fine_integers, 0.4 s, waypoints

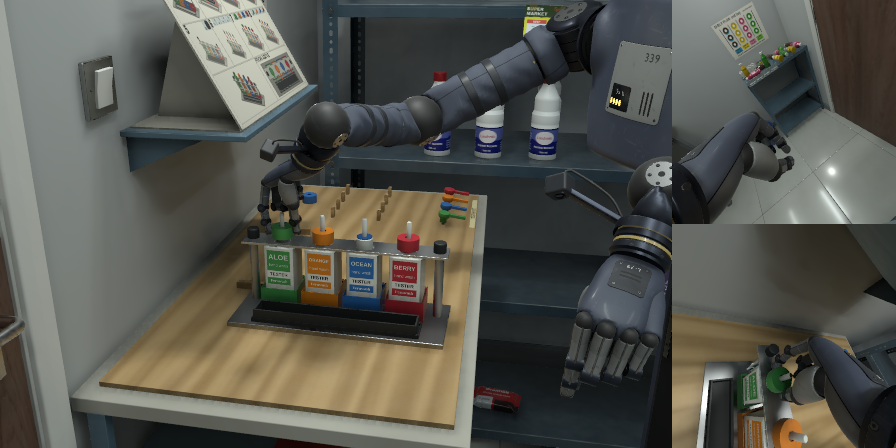R 644 -223 161, 0 0 -100, 41 -91 0, 10, tips -1 29 125, 32 63 126, 6 45 69, -10 42 62, -21 41 56. L 499 410 202, 24 -5 -97, -69 -71 -14, 0, tips 15 -37 124, 17 -57 126, 6 -44 74, -10 -40 66, -21 -39 60. Base. Camera 915 931 610, -29 -89 -35, -95 31 -1
64395,-22321,16126,-30706,-6559,-53,991,-136,2901,12485,3170,6304,12626,625,4480,6901,-1008,4210,6177,-2128,4086,5577,49929,40969,20235,-28373,11688,-3805,0,1483,-3700,12405,1653,-5692,12572,641,-4352,7417,-993,-3991,6578,-2138,-3888,5963,0,0,0

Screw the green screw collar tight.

64378,-22294,16124,-30697,-6561,-34,286,1651,3800,12184,1927,5368,12220,624,4480,6823,-1015,4206,6139,-2124,4093,5532,49926,40987,20230,-28374,11688,-3806,15,1476,-3688,12404,1651,-5683,12571,641,-4352,7426,-997,-3993,6580,-2055,-3928,5937,0,-1,0
